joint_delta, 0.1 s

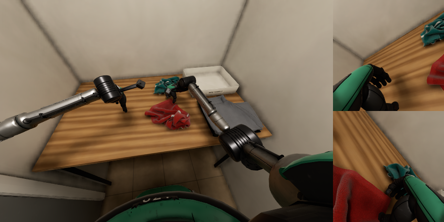R joints 42 12 -25 67 30 -61 -9, 646 -142 45, 2 2 -100, 91 42 2, 46, tips 15 16 124, 21 77 125, 4 77 125, -13 78 121, -28 80 110. L joints 67 45 -74 116 31 -88 82, 515 116 165, 6 3 -100, -96 -26 -6, 47, tips 15 -16 124, 21 -78 125, 4 -78 125, -13 -79 121, -28 -80 110. Torso joints 306. Base. Head -9 46. Camera 120 -35 561, 63 -9 -77, -15 -99 -1

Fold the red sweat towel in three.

R497492498481493521500501t499500500i500500500m500500500r500500500l500499500 Lt499500500i500500500m500500500r500501500l500501500 B500500500
